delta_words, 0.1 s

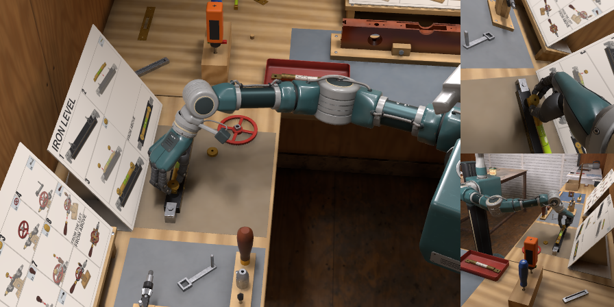R -155 1367 1163, -1 100 0, -76 0 -64, 21, tips 15 29 124, 24 66 125, 6 64 125, -10 40 65, -21 39 59. Base. Camera 1426, -1 74 68, 100 1 0

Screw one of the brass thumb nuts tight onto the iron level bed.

R right 1 up 1 near 1 cw 18 close 17t501513496i499491498m499493498r500500498l501500498 B500500500
